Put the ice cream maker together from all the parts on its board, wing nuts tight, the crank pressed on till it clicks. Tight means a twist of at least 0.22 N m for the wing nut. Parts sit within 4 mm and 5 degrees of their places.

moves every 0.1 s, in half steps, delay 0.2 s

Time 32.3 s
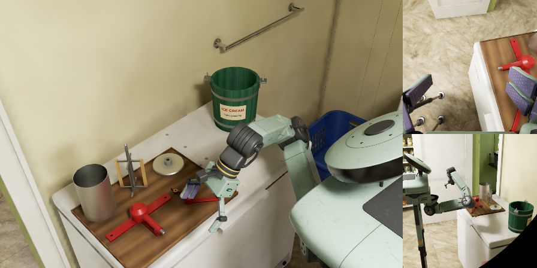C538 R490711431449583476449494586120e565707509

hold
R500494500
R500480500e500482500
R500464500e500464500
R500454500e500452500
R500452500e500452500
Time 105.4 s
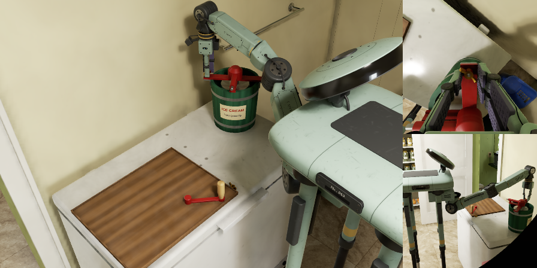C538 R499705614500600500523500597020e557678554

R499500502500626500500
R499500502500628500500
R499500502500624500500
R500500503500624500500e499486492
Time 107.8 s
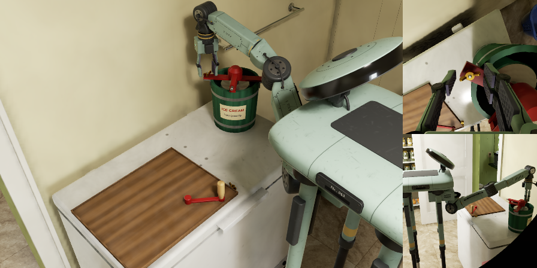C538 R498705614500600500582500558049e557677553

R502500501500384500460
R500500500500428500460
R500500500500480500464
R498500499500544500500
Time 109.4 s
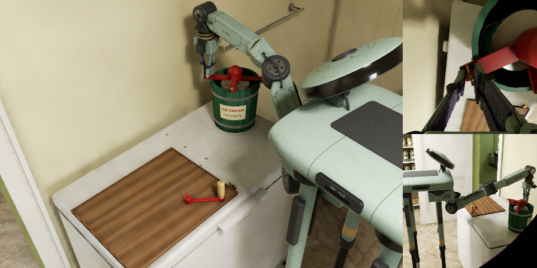C538 R498706614500600500568500426014e556674551

R502498501500436500500
R498500499500388500500
R498502499500376500500
R500500500500376500500
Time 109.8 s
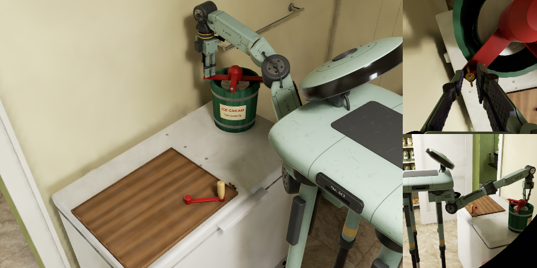C538 R498705614500600500567500426031e556674552

R500500500500378500500
R500500497500378500500
R501500498500376500500
R500500500500374500500
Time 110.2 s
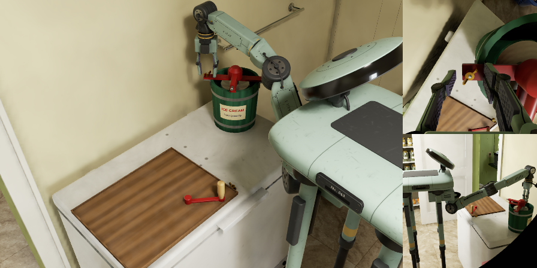C538 R498705614500600500600500506049e557676553

R500500500500376500460
R500500500500376500460
R501500498500384500460
R502502501500424500500
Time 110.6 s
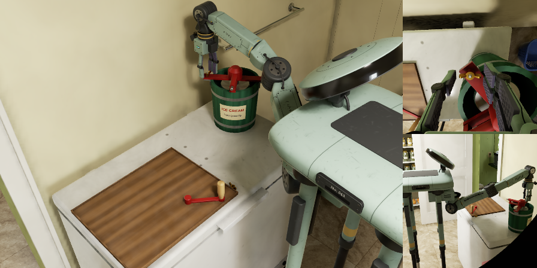C538 R498705614500600500548500588049e557678554

R500500500
hold
R500500500500500500460
R500500500500500500462
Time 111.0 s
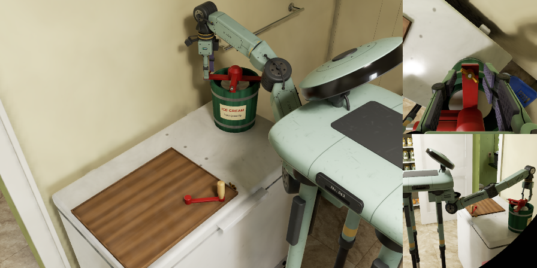C538 R498705614500600500517500599042e557678554

hold
hold
hold
hold
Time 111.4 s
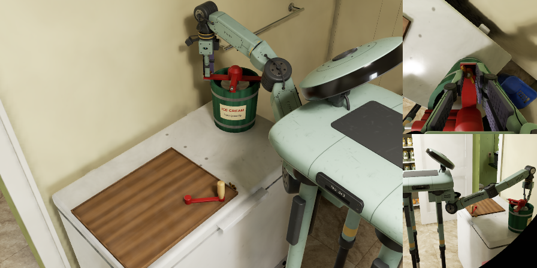C538 R499705614500600500517500599015e557678554

R497500500500550500500
R497500500500598500500
R499500502500622500500
R499500502500622500500
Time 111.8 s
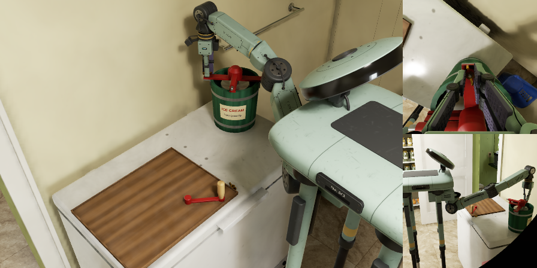C538 R498706613500600500539500592014e557678554

R499500502500626500500e499486492
R499500502501622498500
R500500503501624498500
R500500503501626498500
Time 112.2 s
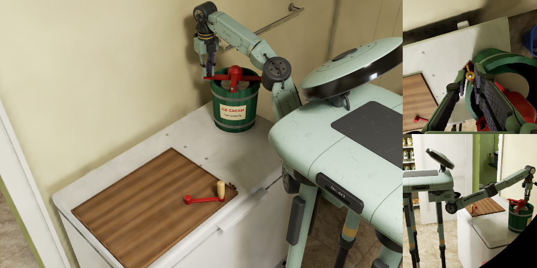C538 R498706613500600499596500529014e557676552

R500498503500622500500
R502498504500620500500
R503498502501608498500
R503498502501594498500
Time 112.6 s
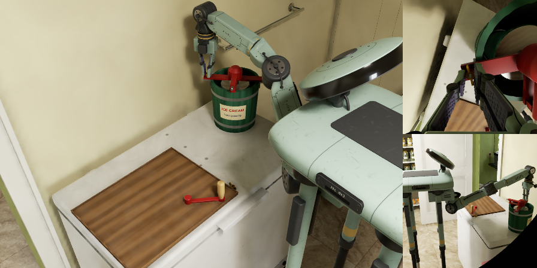C538 R498706614500600499583500444014e556674552

R503498502501572498500
R502498501500552500500
R502498501500532500500
R502500501
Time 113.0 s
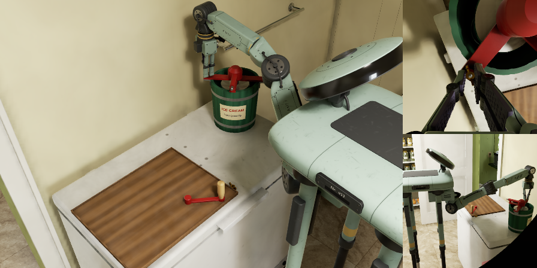C538 R498706614500600500534500406015e556673551

hold
hold
R502500501501520498500
R502500501501534498500
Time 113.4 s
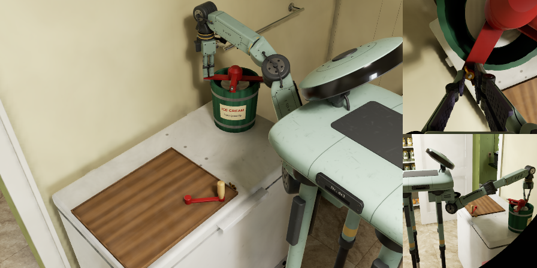C538 R498706614500600500529500404016e556673551

R500500503500528500500
hold
R499500504500506500500
hold
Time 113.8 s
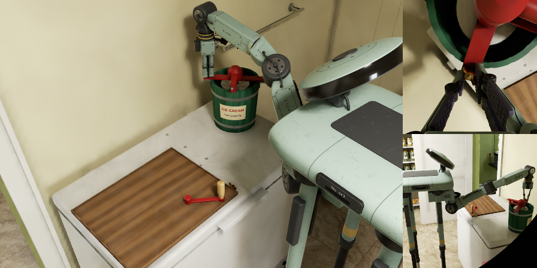C538 R498706613500600500514500401018e556673551

hold
R500498503502502501522
hold
hold
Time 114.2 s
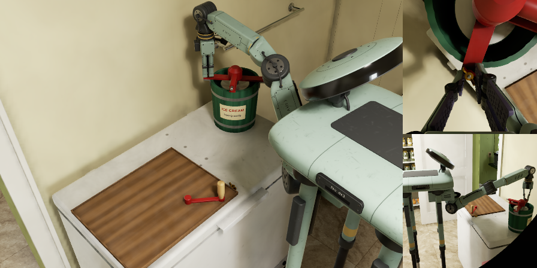C538 R498706614500600500513500401018e556673551

hold
hold
hold
hold
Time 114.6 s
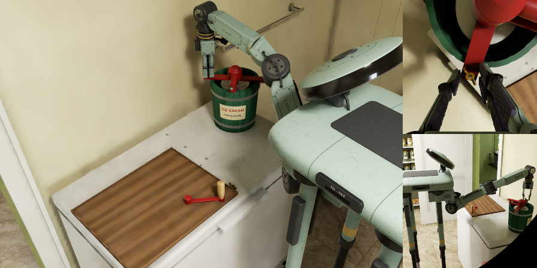C538 R498705614500600500512500401040e556673550

hold
R500478500500500500475
R501460496500496500500
R500462480500476500500e501494498
R501478466500456500500e532496504
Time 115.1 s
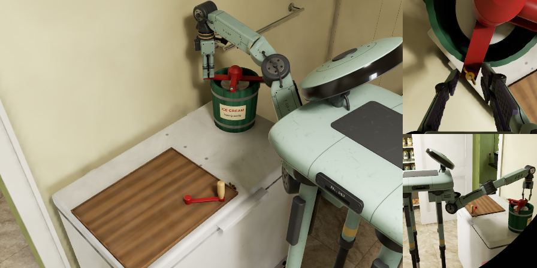C538 R498702614500600500513500401039e554672550

R503490457500444500500e548496504
R502496454500438500500e547494501
R500498454501436498500e543496500
R500500457500434500500
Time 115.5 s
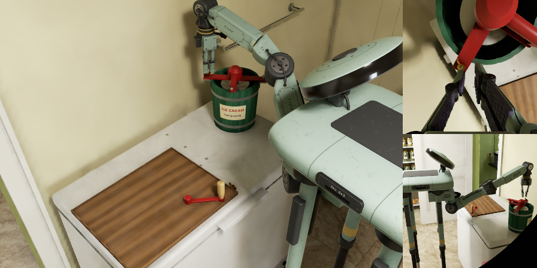C538 R499698605500600501549501413015e562671550

R500502460500434500500
R501502463500436500500
R500502464500436500500
R501504466500438500500
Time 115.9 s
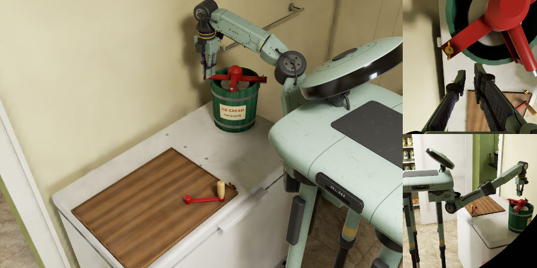C538 R499698597499600502584502445015e570670550

R501504466502436501500
R500506467503434500500
R500506467503434500500
R500506467501436498500
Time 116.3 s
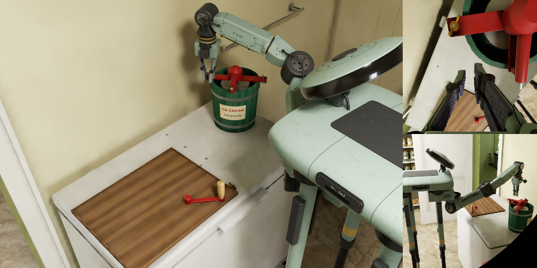C538 R499699590498600503598503483015e576671551

R500506470501436498500
R500508470501434498500
R500510470501436498500
R500510470502434497500
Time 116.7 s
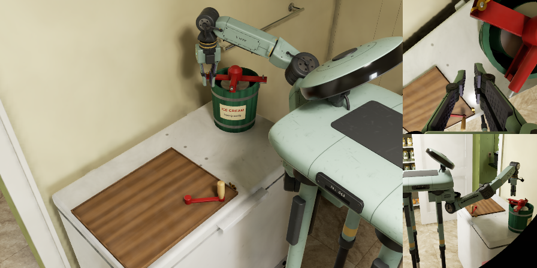C538 R499700584497600504595501530015e579674552

R501510473502436497500
R499512472501434498500
R499514474501436498500
R499516474502434497500
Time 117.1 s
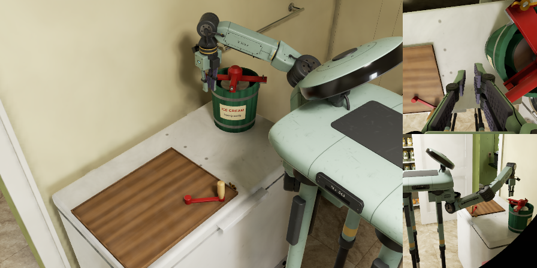C538 R499702578497600505571499570015e581677554

R499516474502434497500
R501518476501436496500
R501520478500436497500
R500522480500436497500e508516506
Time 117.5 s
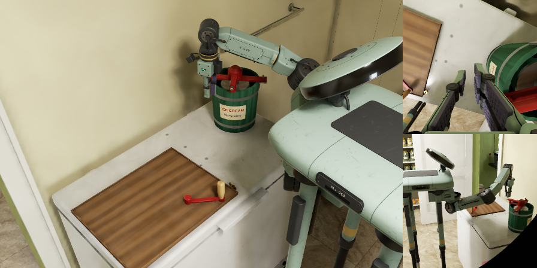C538 R499706572497600505525496597015e582682556

R500524480501436496500e510506500
R502524481501436496500e508510503
R503524482500436497500e509508502
R502526484500434497500e511502499
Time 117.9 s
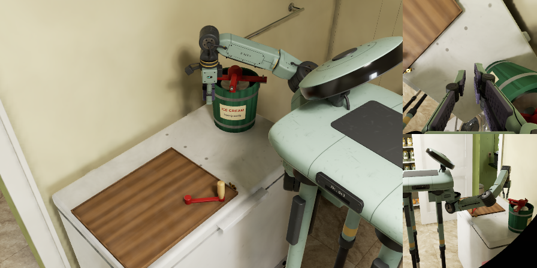C538 R499710568497600504484495599015e584685557

R502526484500436497500e508512503
R503526482500436497500e504520508
R503528482500434497500e509508502
R503528482500434497500e510506500
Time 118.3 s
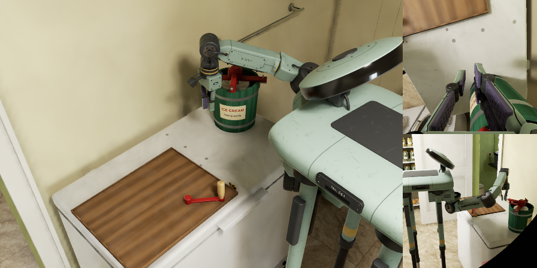C538 R500717564498600503436496577015e586688558

R503526480500436497500e505512504
R506528479498436496500e510504500
R506528479500436497500e510506500
R507528475498434499500e506520505
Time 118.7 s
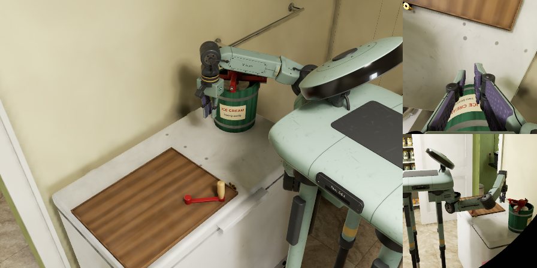C538 R501722560499600502408498540015e587689558

R507528475498434499500e508516503
R507528475498436499500e511502499
R508530470498434499500e509512502
R507530468498436499500e509510502
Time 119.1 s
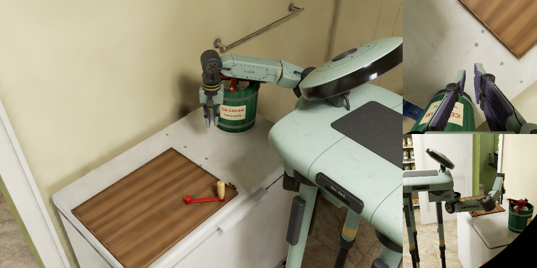C538 R502728555499600501400499499015e590691558

R509530469498440499500e511504499
R509526469500450500500e508504499
R505520474500462500500e503512502
R503514482500474500500
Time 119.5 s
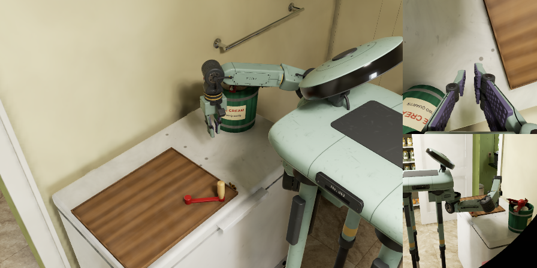C538 R504735548500600500412500452015e592693558

R502506491
R501502496498496499500
hold
hold
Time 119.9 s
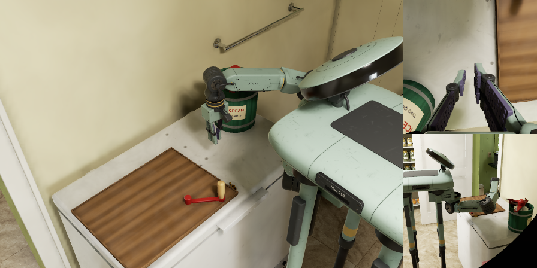C538 R504736545500600500419500442015e592694559

B498500500
B490500500
B475500500
B460500500
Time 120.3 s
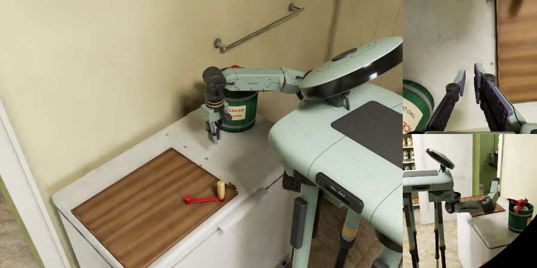C538 R505737545500600500419500442015e592694558

B452500500
B456500500
B467500500
hold
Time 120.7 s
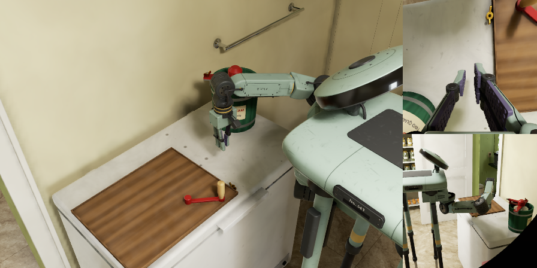C538 R515736530500600500419500442015e602694543

hold
hold
hold
hold
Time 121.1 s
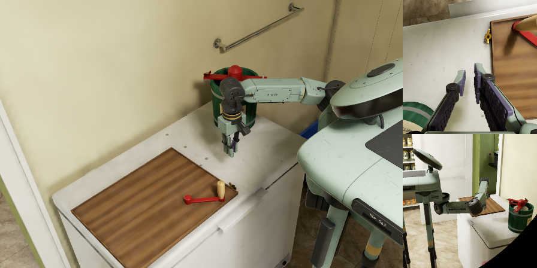C538 R517737528500600500419500442015e605695541

hold
hold
R501506478
R505512454502500501500
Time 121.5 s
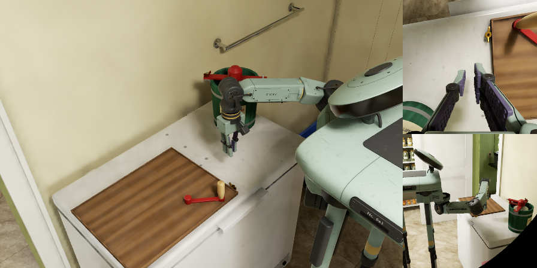C538 R517736528500600500419500442015e604694541

R506522429505500504500
R508530418505500506500
R506536424500500503500
R506540436495500496500
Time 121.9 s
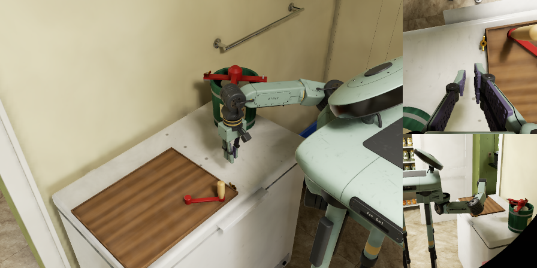C538 R519741514498600503419500442015e605694541

R502536458494500495500
R501528478
R502516491
hold
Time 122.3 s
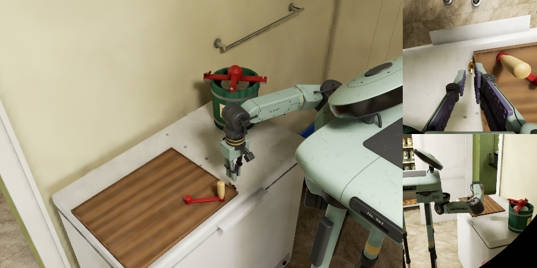C538 R519747505500600501419500442015e601695542

hold
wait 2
R499500502
R498500503
hold
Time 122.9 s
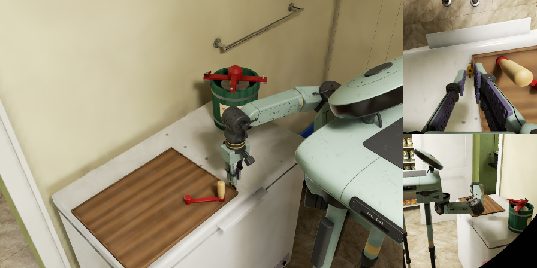C538 R519749504500600500419500442015e602696542

hold
hold
R501520498
R501538498498500499500
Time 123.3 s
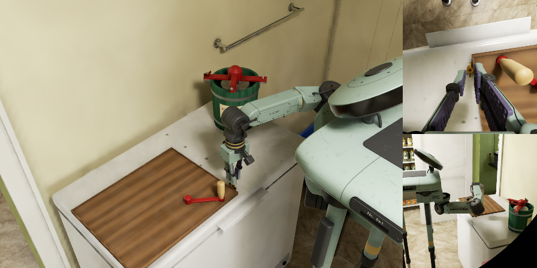C538 R519749505500600500419500442015e601696542

R500540500
R500530500
R501520498
R500510500500500500485
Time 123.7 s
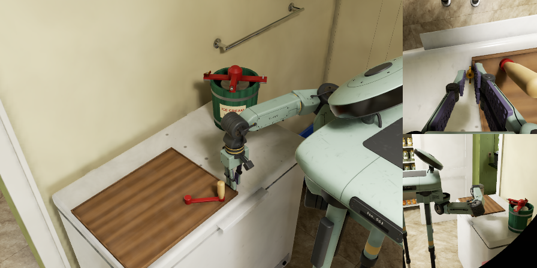C538 R519757505500600499419500442015e601699543

R500506500
R500504500
R500502500
hold
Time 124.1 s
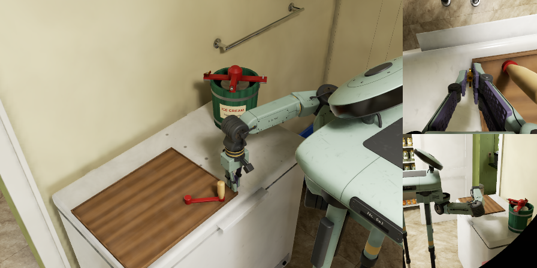C538 R519758505500600499419500442004e601700543

hold
hold
hold
R504480505
R509460514
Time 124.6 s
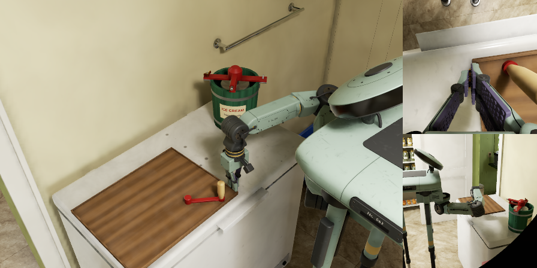C538 R519758505500600499419500442003e601700543

R523446535
R540442556
R556440571
R566440578e585490465
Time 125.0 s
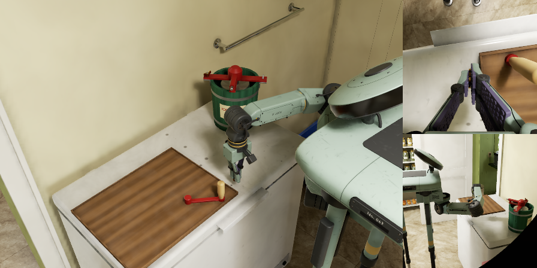C538 R526746514500600499419499442003e609698540

R574442582501508498500e589462447
R578444582501518498500e582460442
R579448581503526500500
R581452585504532501500
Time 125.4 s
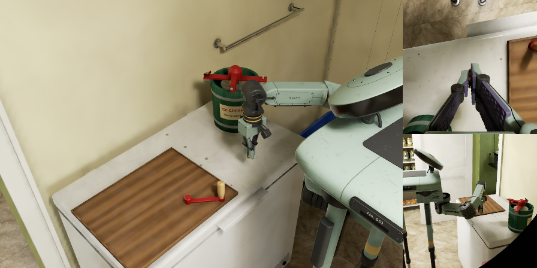C538 R541734530500600499414499449003e627694531

R582454583506536499500e556476447
R582454583507540500500e549454437
R581452585507542500500e539456442
R579454588506544502500e525474461
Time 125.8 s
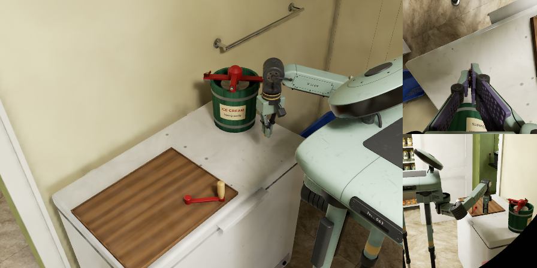C538 R558724548499600503404499473003e640689519

R572454593502546501500e509480479
R564452597500546500500
R549450601498544499500e470484520
R533448608497542500500e451484538
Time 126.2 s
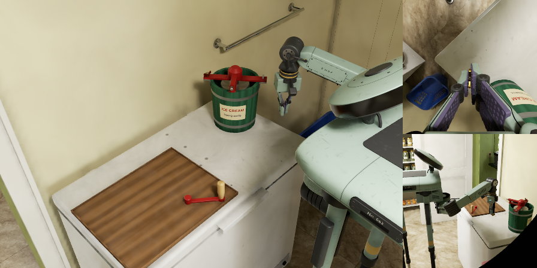C538 R571715565498600503400498501003e642684514

R502450610496540499500
R476450610497540498500
R450454605498536496500
R435460599500530497500
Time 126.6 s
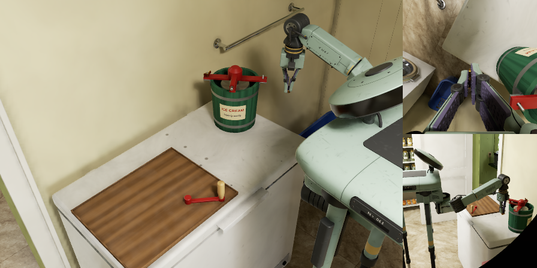C538 R572703590499600499406499534003e627680524

R427468585502520497500
R429478569504512498500
R443490547
R458500531
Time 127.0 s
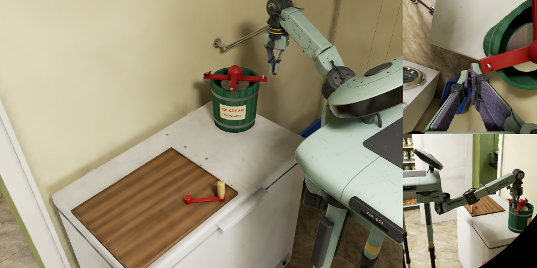C538 R561697605500600498411501545003e598677534

R478504516
hold
hold
hold
